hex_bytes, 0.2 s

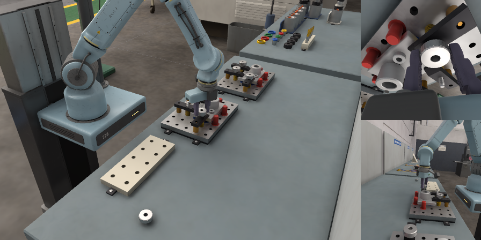R 94 574 927, 0 100 0, -87 0 -49, 35. Base. Camera 667, 0 56 83, 100 0 0

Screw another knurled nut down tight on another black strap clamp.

85C8188017F77F9D4EFE5800800800
